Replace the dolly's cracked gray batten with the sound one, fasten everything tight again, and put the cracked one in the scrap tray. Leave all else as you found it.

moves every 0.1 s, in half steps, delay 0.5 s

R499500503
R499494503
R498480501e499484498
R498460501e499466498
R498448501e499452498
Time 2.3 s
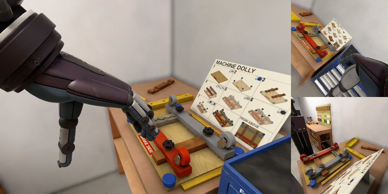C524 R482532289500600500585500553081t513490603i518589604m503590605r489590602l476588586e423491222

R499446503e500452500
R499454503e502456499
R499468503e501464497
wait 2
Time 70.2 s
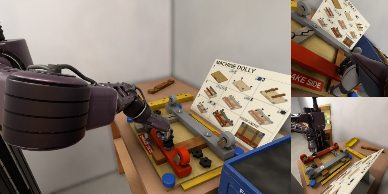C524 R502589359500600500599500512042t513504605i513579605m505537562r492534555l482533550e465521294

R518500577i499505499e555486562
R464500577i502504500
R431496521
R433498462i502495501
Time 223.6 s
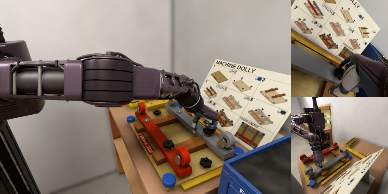C524 R544590370500600500599500512039t512504604i513574606m505536562r492534556l483532550e478523319

R492498490
R490498491e496490489
R490498491
R490498491
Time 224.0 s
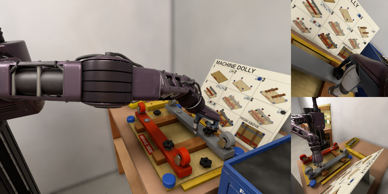C524 R544590370500600500599500512039t512504604i512575605m505536562r492534556l483532550e478523319

R488498492i500499501
R486498491
R486498493i500496501
R484498493
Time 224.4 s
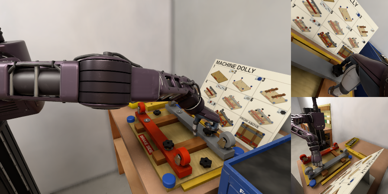C524 R543590368500600500599500512040t512504604i512575605m505536562r492534556l483532550e477522318

R485498495i500493500
R483498496i501492500
R482498498i501491501
R480498499i502491501
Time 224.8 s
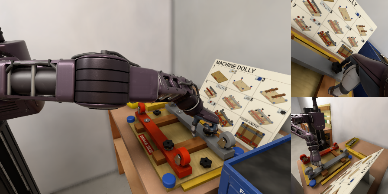C524 R541590366500600500599500512042t512504604i512579605m505536562r492534556l483532550e476521315

R481498501i502490501
R483498505i503490501
R481498507
R482498509
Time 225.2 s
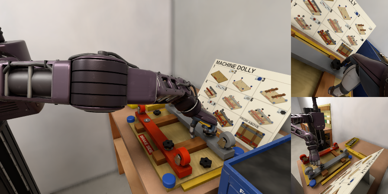C524 R540590365500600500599500511041t512504604i511578605m505536562r492534556l483532550e476521313

R483498511i503497500
R485498512i503500500
R486498514i503502500
R488498513i502504500
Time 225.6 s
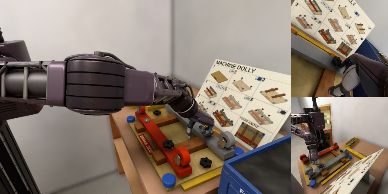C524 R537590364500600500599500511038t512504604i511572605m505536562r492534556l483532550e475521311

R491500514i501505500
R493500516i501506500
R493500516i501507500
R494500517i501507500
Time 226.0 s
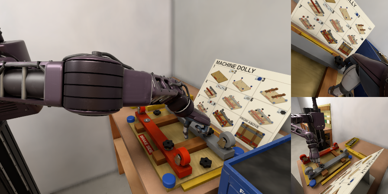C524 R534590365500600500599500511036t512504604i513568605m505536562r492534556l483532550e475521310

R497500519i501508500
R499500520
R502498516i500507499
R504498516i500507499
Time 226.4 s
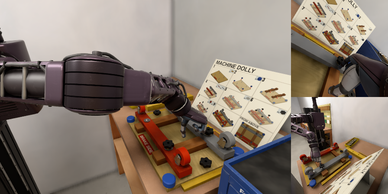C524 R533590367500600500599500511037t512504604i513570605m505536562r492534556l483532550e475521311

R506498515
R508498514i500508499
R510500513
R511500513i499508499
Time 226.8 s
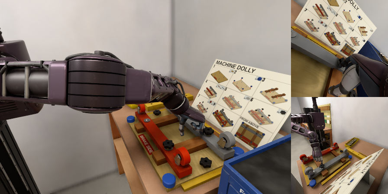C524 R532590369500600500599500512038t512504604i514573606m505536562r492534556l483532550e475521312

R513498510
R514498507i498509499
R515498505e503494514
R514498503i498508498
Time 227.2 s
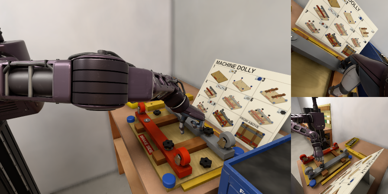C524 R533590372500600500599500512039t512504604i514573606m505536562r492534556l483532550e476521314

R513498501
R514498499i498506498
R516498498
R516496498i497505499
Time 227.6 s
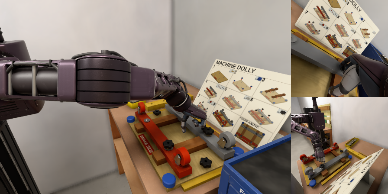C524 R535590374500600500599500512040t512504604i514575606m505536562r492534556l483532550e477522317

R516496496
R514498492
R513498490i497507499
R513498489
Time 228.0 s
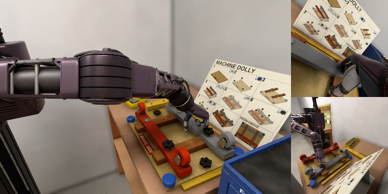C524 R537590374500600500599500513040t512504604i514576605m505536562r492534556l483532550e477521318

R509498490i498501500
R504498490i499498500
R503498490i501495501
R503498490i502495501
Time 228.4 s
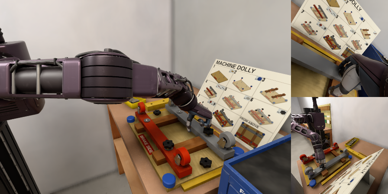C524 R540590374500600500599500513041t512504604i513577605m505536562r492534556l483532550e478522320

R502498488i502494501
R499498487
R497498486i500495500
R494498485i499494500
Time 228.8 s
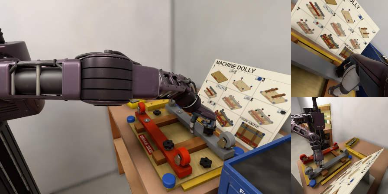C524 R542590371500600500599500512042t512504604i510580604m505536562r492534556l483532550e478522319

R490498487
R489498489i499493500
R486498491
R486500491i499491501
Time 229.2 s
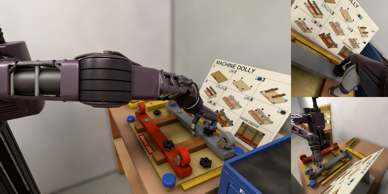C524 R542590369500600500599500512041t512504604i514578605m505536562r492534556l483532550e477522318

R484500491i499489501
R483498494i500488501
R481498497i501489501
R480498499i502488501
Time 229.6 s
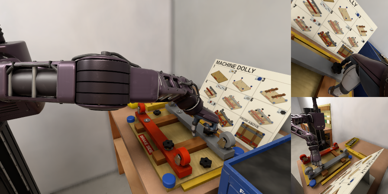C524 R542590367500600500599500512041t512504604i513579605m505536562r492534556l483532550e476522315

R481498501
R483498505
R481498507i503491500
R480498508
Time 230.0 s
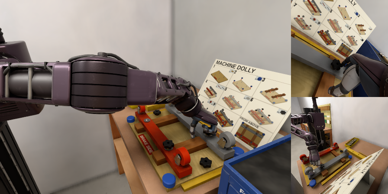C524 R540590365500600500599500512041t512504604i511577605m505536562r492534556l483532550e476522313

R483498507i502499500
Ri502502501
Ri501504501
Ri501505500
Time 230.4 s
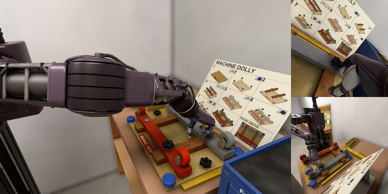C524 R537590364500600500599500511037t512504604i512571605m505536562r492534556l483532550e475522311

Ri501506500
Ri501507500
R500498504i501508500
R498498501i501509499
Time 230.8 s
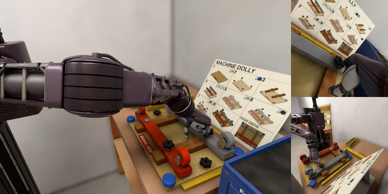C524 R535590364500600500599500511035t512504604i513567605m505536562r492534556l483532550e475521310

R495498493i501509499
R502498488i501510499e497494493
R522496491e502496506
R539496502i500506499e510498524
R545498516i499500500
R540498529i499497500
R530498544i499495500
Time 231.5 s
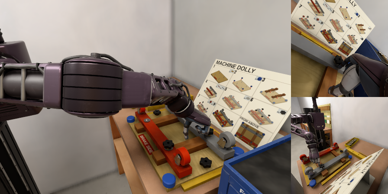C524 R534590364500600500599500512038t512504604i513572606m505536562r492534556l483532550e474521309

R521498543
R514498529
R509496512499484498500
R503496501500454500500
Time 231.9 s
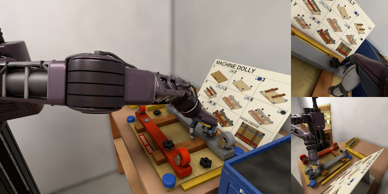C524 R540589363500600500599500512042t512504604i513580605m505536562r492534556l483532550e475521313

R499498498500426500500
R497498499500414500500
R498498501499414498500
R499498503499416498500
